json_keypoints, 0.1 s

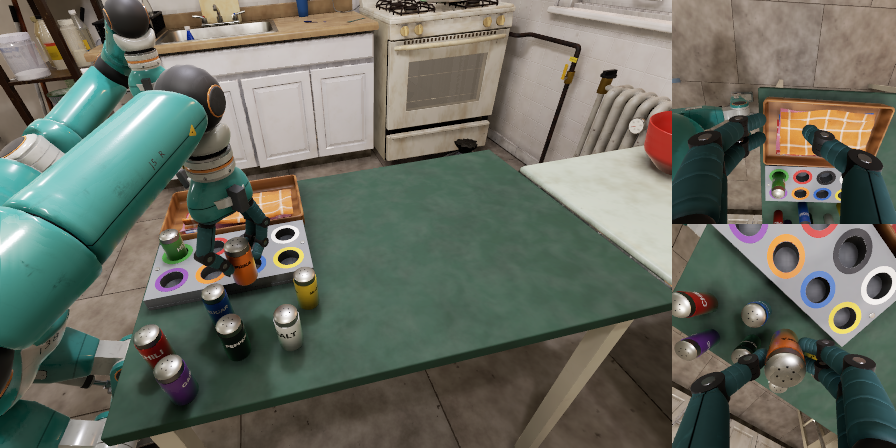R 531 -117 130, 0 0 -100, 71 71 0, 30, tips 0 -24 145, 12 23 146, -12 22 147. L 383 282 179, 0 0 -100, 100 1 0, 40, tips 0 29 145, 12 -28 147, -12 -28 146. Base. Camera 621 -524 480, 12 78 -61, 98 -20 -6
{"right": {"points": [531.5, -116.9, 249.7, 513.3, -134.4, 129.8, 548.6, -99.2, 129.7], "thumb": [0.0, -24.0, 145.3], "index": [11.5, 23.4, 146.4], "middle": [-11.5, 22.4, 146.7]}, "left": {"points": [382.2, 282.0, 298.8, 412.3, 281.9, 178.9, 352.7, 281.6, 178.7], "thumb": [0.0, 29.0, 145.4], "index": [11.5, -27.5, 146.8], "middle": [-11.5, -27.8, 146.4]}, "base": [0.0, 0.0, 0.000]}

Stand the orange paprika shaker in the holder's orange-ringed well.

{"right": {"points": [520.7, -103.4, 260.1, 507.5, -116.0, 140.1, 532.6, -91.0, 140.0], "thumb": [0.0, -11.3, 141.4], "index": [11.5, 13.8, 143.9], "middle": [-11.5, 11.7, 143.8]}, "left": {"points": [382.1, 282.1, 298.9, 412.5, 281.9, 179.0, 352.5, 281.6, 178.8], "thumb": [0.0, 29.3, 145.5], "index": [11.5, -27.9, 146.9], "middle": [-11.5, -28.3, 147.1]}, "base": [0.0, 0.2, 0.000]}
